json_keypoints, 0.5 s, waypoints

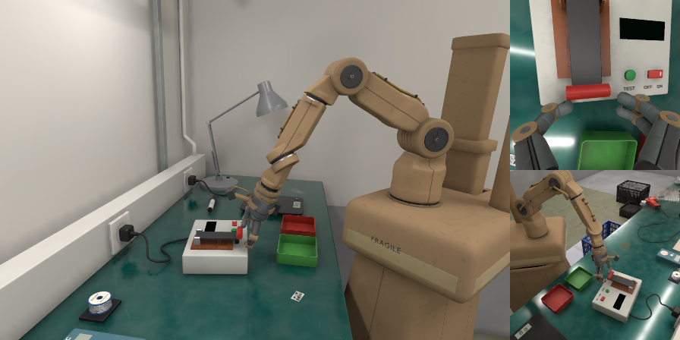R 370 -241 64, 16 -34 -92, -55 -81 21, 52, tips 0 -33 110, 10 33 111, -10 33 111. Camera 779 336 422, -58 -78 -25, -81 59 3
{"arm": {"points": [350.6, -199.9, 175.0, 389.4, -212.2, 56.6, 350.3, -270.2, 71.5], "thumb": [0.0, -33.4, 110.5], "index": [9.7, 32.5, 111.1], "middle": [-9.7, 32.5, 111.1]}}

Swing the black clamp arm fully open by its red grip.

{"arm": {"points": [366.1, -210.0, 179.6, 405.4, -222.8, 61.5, 365.9, -280.6, 76.2], "thumb": [0.0, -34.0, 111.0], "index": [9.7, 32.9, 111.5], "middle": [-9.7, 32.9, 111.5]}}
